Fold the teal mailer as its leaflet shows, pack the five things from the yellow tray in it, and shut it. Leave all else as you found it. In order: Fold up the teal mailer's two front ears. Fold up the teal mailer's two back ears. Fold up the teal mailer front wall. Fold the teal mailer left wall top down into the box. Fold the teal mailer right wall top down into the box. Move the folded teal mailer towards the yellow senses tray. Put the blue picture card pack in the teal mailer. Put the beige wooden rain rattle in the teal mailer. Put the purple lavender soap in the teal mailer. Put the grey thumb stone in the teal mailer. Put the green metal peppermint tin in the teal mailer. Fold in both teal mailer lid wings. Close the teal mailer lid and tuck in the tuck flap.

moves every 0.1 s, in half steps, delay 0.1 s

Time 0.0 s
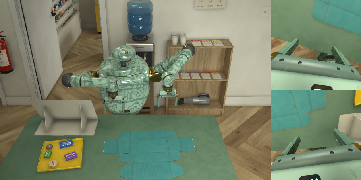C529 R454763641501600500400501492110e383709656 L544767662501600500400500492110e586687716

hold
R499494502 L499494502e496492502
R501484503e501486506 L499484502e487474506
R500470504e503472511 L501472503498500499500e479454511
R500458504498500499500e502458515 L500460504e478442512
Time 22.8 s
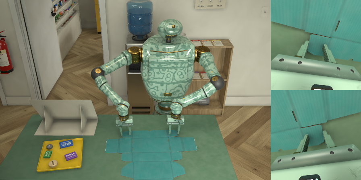C529 R473805634506600493400506500046e427712682 L555805634495600492400494500046e621715644

R555496530 L537496523
R560496533500502496500 L542496527
R557498533 L546498529501502503500e547490508
R551500535501502498500 L550500526
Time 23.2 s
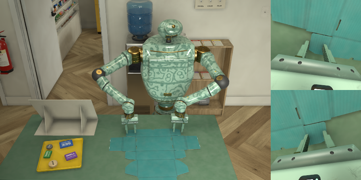C529 R483804639507600493400507501045e429713680 L562805638493600493400493501045e627714645

R550500534500502500500 L550500526500502500500
R549498531500504500500 L550500526500502500500
R549498531 L550498526
R549498531498502499500e520506479 L548498525500502500500
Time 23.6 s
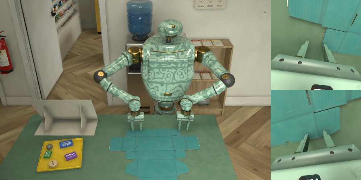C529 R493804646506600493400507503045e432715677 L572805643493599493400493503045e637713647

R550500534498502499500 L548500525500504500500
R548498533500502500500 L548500525
R547498530 L548500525
R541500525500502500500 L538500522501502498500
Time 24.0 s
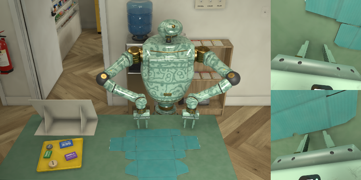C529 R503804652506600493400507505045e436717673 L582805648492599493400493504045e647712652

R531500519 L529500518
R516500512 L515498510
hold
L500500500
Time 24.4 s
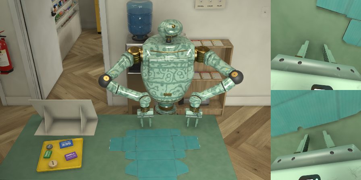C529 R508804656506600492400507505045e440720670 L587805651493600493400493505045e653712655

hold
R498494499 L498494499
R486466492 L492468495
R471440482 L480444487
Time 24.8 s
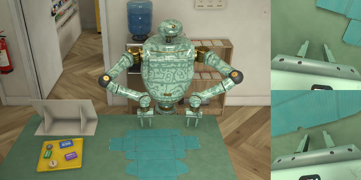C529 R508804656506600493400507505045e440720670 L587804651493600493400494505045e652711655

R445450468501498498500 L458452473500498500500
R422480458 L437476461500496500500
R410498451502496501500 L424494452500496500500e425494462
R410500448 L424500452500496500500
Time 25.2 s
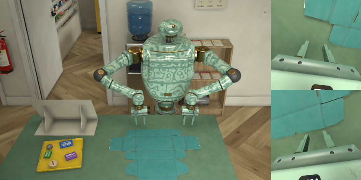C529 R495796649507599493400508504045e432712676 L577796645493600493400493503045e646706650

R411502449500496500500 L431514456499496502500
R418512453500496500500 L441528466
R444536469 L463540479
R475554487 L486544492
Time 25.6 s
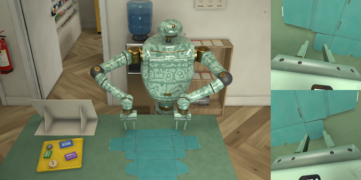C529 R478797638507600493400507502045e426709683 L563800636493600493400493501045e632709645

R497550498 L500538500
R502532501 L503526502
R502514501 L502514501
R499508502
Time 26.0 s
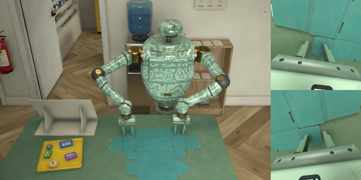C529 R477806637507600493400507501045e427713682 L563806636493599493400493501045e629714645

hold
hold
R510504499 L486504500502498501500
R518502497 L474502500
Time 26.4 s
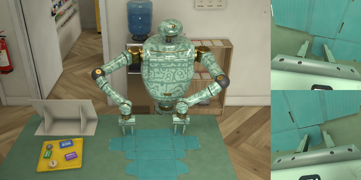C529 R476806637506600493400506501045e427714682 L563806636494600493400494501045e628714645

R518500497 L473500502
L486500500
R507494500 L493494500
R507488500 L493488500
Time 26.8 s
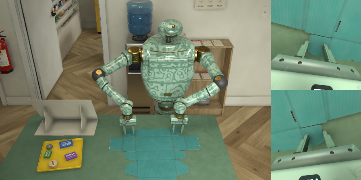C529 R478805637506600494400506502046e428714681 L560806636494600494400494500046e625714645

R510474499e497482498 L490474501
R513464501 L487464501
R521460501498498499500 L483460501499500502500
R526462500500498500500 L477460502498500499500
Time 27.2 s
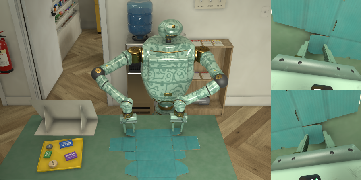C529 R479800637506600493400506501046e428711681 L559801636494600493400494500046e625712644

R533464500499500502500 L471464501499500497500
R535468501 L468468501
R521474501500500488500 L481472500500500512500
R499484502502500475500 L502482501500500526500
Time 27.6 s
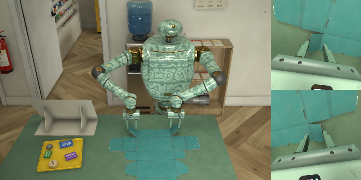C529 R484792637505600493400506501045e428707679 L554793636495600493400495501045e622706643

R467506503501500465500 L535504501499500535500
R451528502500500462500 L554528501500500538500
R467550503499500468500 L537550502500500531500
R494556501498500477500 L504556500500500523500
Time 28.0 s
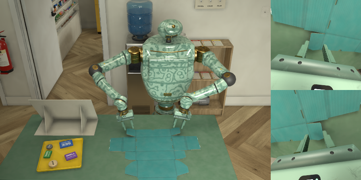C529 R477796637526596494404527501045e423709688 L561796636474596493404473501045e638711648

R507540500499500487500 L491538499
R504512500 L496512500500500504500
R511488502 L489490503
R521476501 L480478502
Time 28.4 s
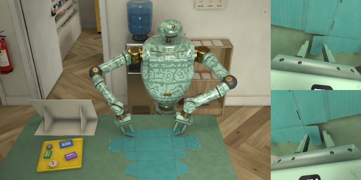C529 R478802637534594493406534501045e423713690 L560803636466594493406466501045e642718651

R533470500 L467470500e476480485
R540468499 L460466501e467480482
R552470500 L450468501e461484480
R558476501501500498495 L444474503502500501495e455490481
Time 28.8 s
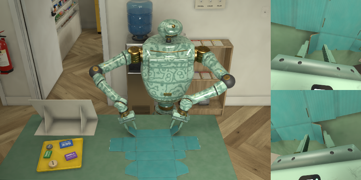C529 R485796637534594493406534501045e423711688 L553797636466594493406466501045e638715649

R555484499 L446484499
R547494501500500500492 L453494499500500500490
R542506500 L460506501
R538516500498500499495 L463516503499500502495
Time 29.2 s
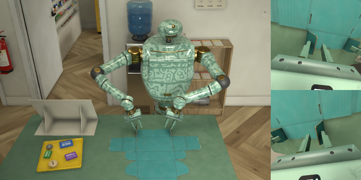C529 R495794637534594493406534501036e426712683 L543794636466594494406466501035e629714645

R532526501e521512478 L470526503
R525530502 L476532501
R519534500500500500500 L481534500
R513534501 L486534500
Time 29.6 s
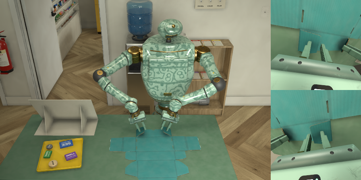C529 R502800636534594493406534501031e431715678 L536800636466594493406466501030e621720646

R508524503 L493522500
hold
L499504502
hold
R502500501 L500500500500500500500
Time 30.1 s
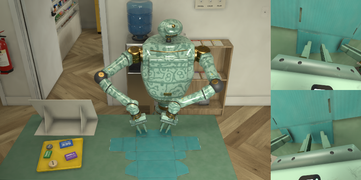C529 R503802636534594492406534501031e432717677 L535803636466594493406466501030e620721646

R496480495501500506500 L508480495500500496500
R489458491501500510500 L518460490500500488500
R473446490499500516500 L535448489499500483500
R459456498501500522500 L544456497499500478500
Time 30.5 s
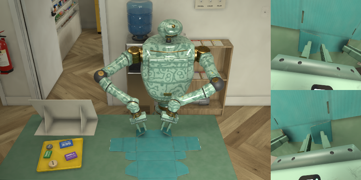C529 R501797635529595493404529501031e432714676 L538798634471595493404471501030e620718645

R456482503500500526500 L543482503500500474500
R461508506501500529500 L539510506500500469500
R464524508500500531500 L535524508500500469500
R469522509499500528500 L532524509501500472500
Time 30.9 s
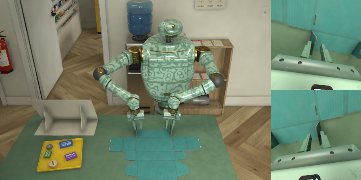C529 R493795636511599493401511501031e432709675 L546796635490599493401490501030e618710643

R480514506500500519500 L522514507500500481500
hold
hold
R502498501500500500469 L500498500500500500470
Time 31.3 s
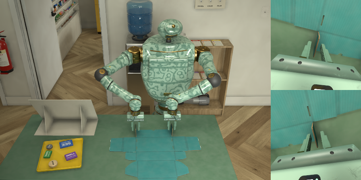C529 R489798637500600493400500501031e434710673 L550798636500600493400500501030e614709642

hold
hold
R497500501
L504500500500500500500
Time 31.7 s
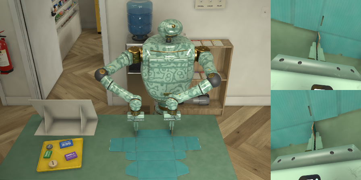C529 R490798637500600493400500501002e434710673 L549798636500600493400500501002e614709642

hold
R499500502 L506500501
R510500511 L517500511
R527500521 L531500519499502497500
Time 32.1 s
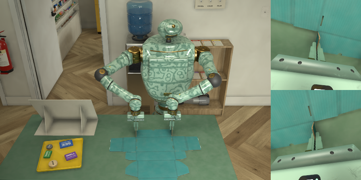C529 R491798637501600493400501501002e435710672 L550798637499600493400499501002e615709643

R544500535500502500500 L552500530
R560500544500502500500 L565500539501504498500
R566500549502502501500 L572500543e560486507
R568500550501502503500e545508462 L572500543501504498500
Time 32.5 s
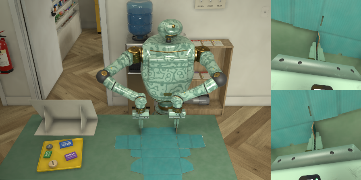C529 R502798646501600493400501503002e439712668 L562798643499600493400499503002e625708644

R568500550499504502500 L572500543
R566500549 L569500544
R553500540500502500500 L558500536502502497500
R539500529 L542500527
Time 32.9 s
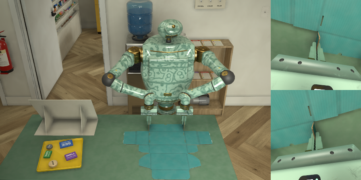C529 R515798655500600493400501505002e449714662 L575798651499600492400499505002e637706647

R520500517 L524500515
L510500506
L503500502501500498500
hold
